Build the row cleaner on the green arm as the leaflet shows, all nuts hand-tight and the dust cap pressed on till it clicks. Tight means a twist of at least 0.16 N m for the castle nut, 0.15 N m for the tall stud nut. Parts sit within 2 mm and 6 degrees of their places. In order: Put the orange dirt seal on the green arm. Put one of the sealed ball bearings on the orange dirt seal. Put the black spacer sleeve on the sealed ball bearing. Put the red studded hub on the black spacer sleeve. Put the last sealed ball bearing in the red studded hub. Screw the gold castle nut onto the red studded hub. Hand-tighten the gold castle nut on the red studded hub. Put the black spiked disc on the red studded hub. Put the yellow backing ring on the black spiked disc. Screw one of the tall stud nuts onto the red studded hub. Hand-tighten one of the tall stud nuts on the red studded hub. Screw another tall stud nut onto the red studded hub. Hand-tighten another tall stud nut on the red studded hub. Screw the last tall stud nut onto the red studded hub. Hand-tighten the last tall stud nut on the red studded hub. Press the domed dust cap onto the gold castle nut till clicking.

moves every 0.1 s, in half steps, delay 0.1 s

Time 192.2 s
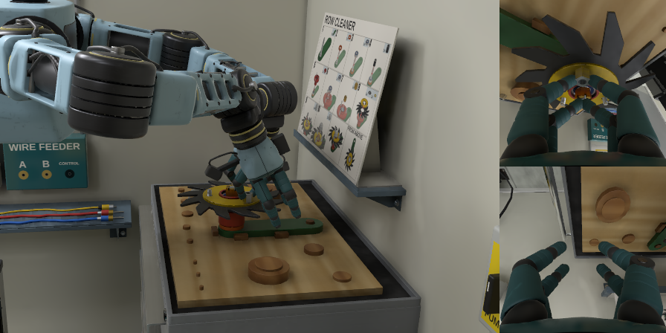C517 R519596497541591508480500598042t519471631i519529631m481528631r481471631e463534425 L502608557475592530423500436012t519514631i519485631m481495628r481505628e464544597

L510498502500626500500e499474533
L510498500500626500500e498470540
L511498498500626500500e497472544
L509498496500626502500e494474550
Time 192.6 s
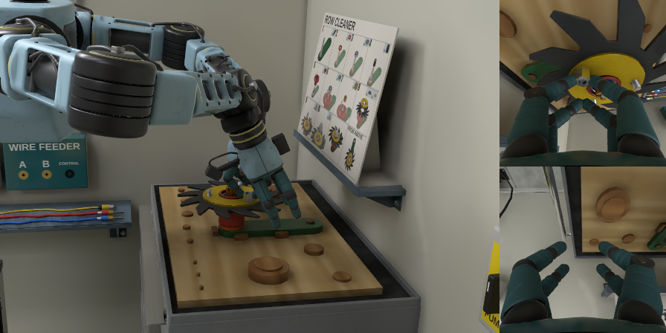C517 R519596497541591508480500598042t519471631i519529631m481528631r481471631e464534425 L505608558503592539400500508012t519514631i519485631m481495628r481505628e464540602

L507498493500626502500e490474557
Re502498502 L506498491500626502500
L502498490500626500500
L500498490500624500500
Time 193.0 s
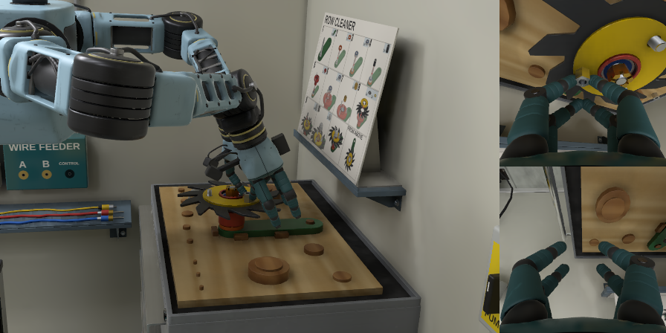C517 R519596497541591508480500598042t519471631i519529631m481528631r481471631e463535425 L508608557531592522442500582012t519514631i519485631m481495628r481505628e462535612

L498498489500626500500
L496498489500626502500
L492498488500626502500
L490498490500626500500
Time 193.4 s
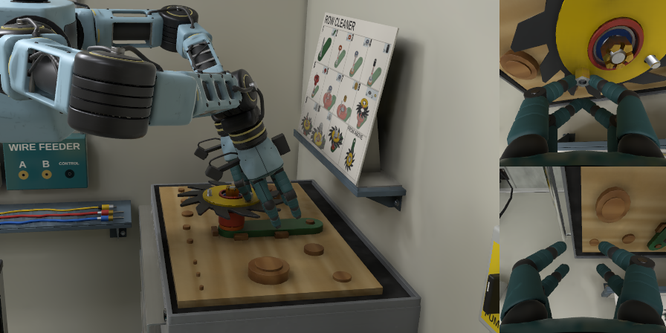C517 R519596497541591508480500598042t519471631i519529631m481528631r481471631e463534425 L509608554538592494516500599012t519514631i519485631m481495628r481505628e458533623

L489498492500626500500
L487498495500626500500
L486498497500626500500e497520505
L486498499498616500500
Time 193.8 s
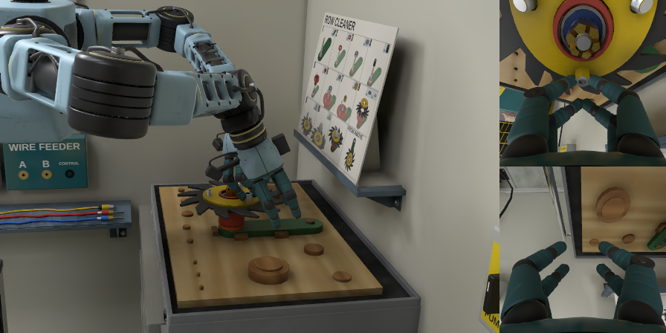C517 R519596497541591508480500598042t519471631i519529631m481528631r481471631e463534425 L507608551523593470581499559012t519514631i519485631m481495628r481505628e455534630

L487498502498594502500
L489498502500564502500t499482491i500529484m500517490r500482490
L493498503500534502500
L495500503500514500500
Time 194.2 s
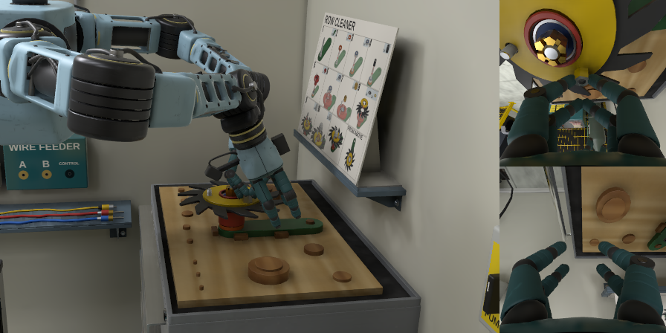C517 R519596497541591508480500598042t519471631i519529631m481528631r481471631e463535425 L505608550501592462600500503013t520513631i519484632m481495628r481505628e456538628

Lt499484492r500483490
hold
Lt498483492i501531483m500518489r500481489
L499498506502502500500
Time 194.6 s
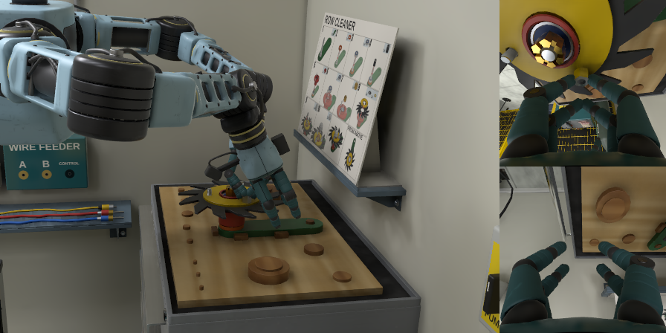C517 R519596497541591508480500598042t519471631i519529631m481528631r481471631e463535425 L504608550499592461600500497013t520513630i519484632m481495628r481505628e456539628

L499498506502510500500
L497498505502518500500i501532482m500519489
L497498505502516500500
hold
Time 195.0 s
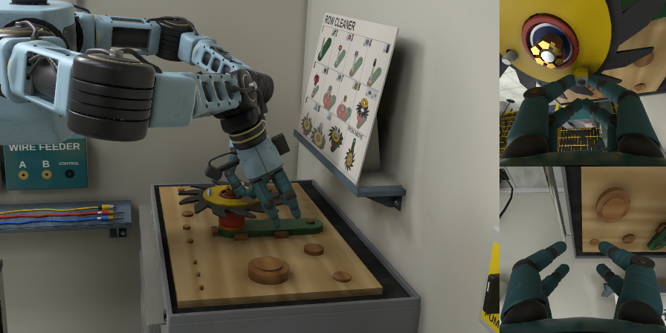C517 R519596497541591508480500598042t519471631i519529631m481528631r481471631e463535425 L504608550498592462600500494013t519513630i519484632m481495628r481505628e456539627

L499500506500504500500
hold
hold
hold
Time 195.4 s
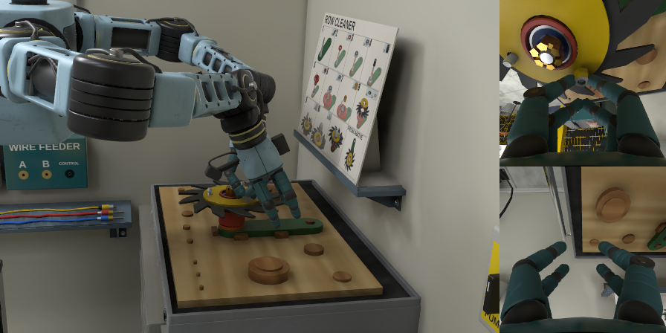C517 R519596497541591508480500598042t519471631i519529631m481528631r481471631e463535425 L504608550496592462599500489013t519513630i519484632m481495628r481505628e456540627

L502498509502480500500e500490502
L506498509502460500500e496486507
L508498512502460500500e494484511
L506498511500474500500
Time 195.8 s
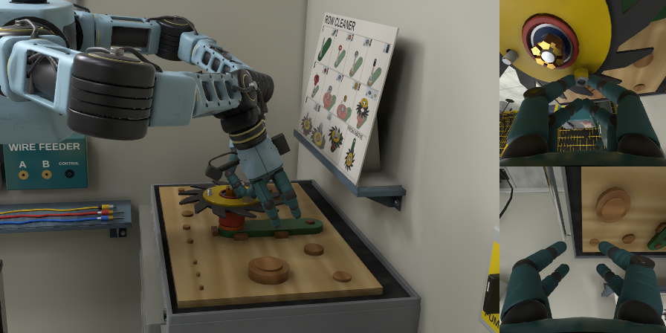C517 R519596497541591508480500598042t519471631i519529631m481528631r481471631e464534425 L505608550500592462600500499013t519513630i519484632m481495628r481505628e456539628

L502498509500488500500
hold
L501498506
hold
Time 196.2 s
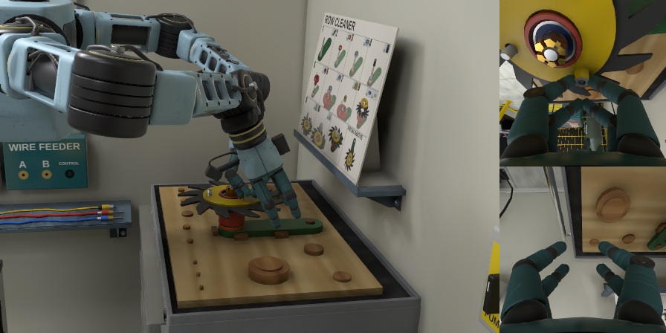C517 R519596497541591508480500598042t519471631i519529631m481528631r481471631e464534425 L506608551504592462599500510013t518513630i519484632m481495628r481505628e455538629

hold
L497498504500500500500
hold
hold
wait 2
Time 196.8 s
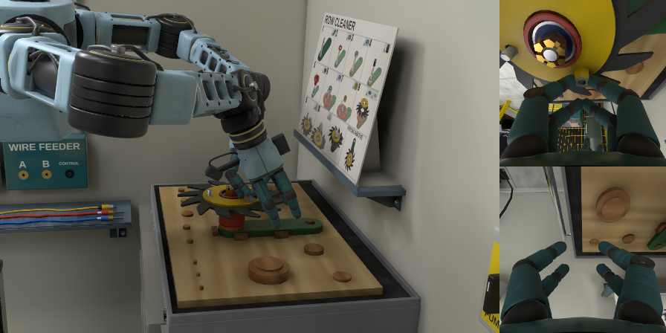C517 R519596497541591508480500598042t519471631i519529631m481528631r481471631e464534425 L506608551504592461599500510013t518513630i519484632m481495628r481505628e455538629

L498498502500500500500
Lr500482489
Lm500518489r500483489
Lt500483493i500532482m500517489
Lt500489496i500522490m500510494r500490494
Lt500497499i500505498m500500499r500500499
Lt500501500i500498500m500495500r500505500
Lt500503500i500496500m500493501r500507501
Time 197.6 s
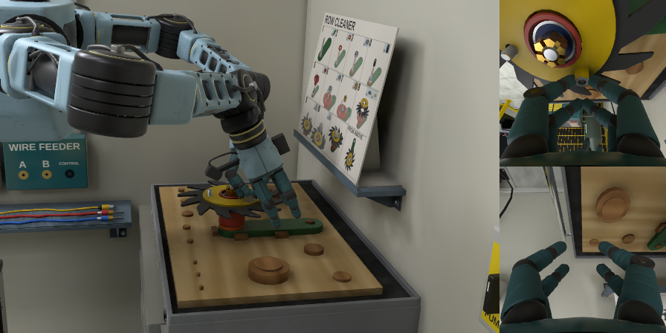C517 R519596497541591508480500598042t519471631i519529631m481528631r481471631e463534425 L506608551504592461599500510014t519514631i519484632m481494628r481506628e455538629

Lt500506500i500494500m500489501r500511501
L496500501t500508500i500494499m500488502r500512502
Lt500505500i500497499m500490502r500511502
Lm500493502r500507502
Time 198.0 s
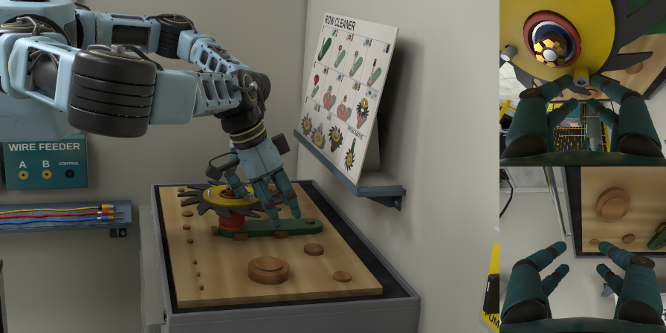C517 R519596497541591508480500598042t519471631i519529631m481528631r481471631e463534425 L506608551504592461599500510025t519520631i519478632m481484629r481515629e455538629

Li500501500
Lr500502501
hold
hold
R480500518 L498474508502496498500
